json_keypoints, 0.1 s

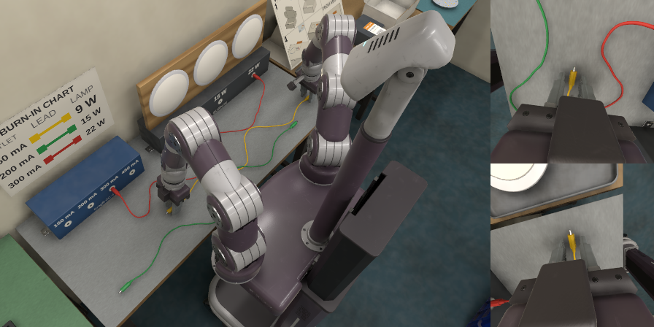R 312 -520 21, -1 -17 -98, -100 6 0, 30. L 348 158 22, 0 17 -99, 100 -5 -1, 30. Base. Camera -132 469 1118, 32 -45 -84, -76 -65 6
{"right": {"points": [313.5, -499.5, 139.3, 336.6, -521.9, 21.1, 287.1, -519.0, 21.3]}, "left": {"points": [348.4, 137.5, 140.1, 373.1, 156.7, 21.6, 323.6, 159.0, 22.0]}, "base": [0.0, 0.0, 0.000]}

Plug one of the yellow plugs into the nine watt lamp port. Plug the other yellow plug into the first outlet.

{"right": {"points": [312.8, -500.6, 132.0, 336.2, -523.4, 13.9, 286.7, -520.5, 14.0]}, "left": {"points": [348.2, 138.9, 133.5, 373.3, 158.1, 15.1, 323.8, 160.3, 15.3]}, "base": [-0.2, 0.0, 0.000]}
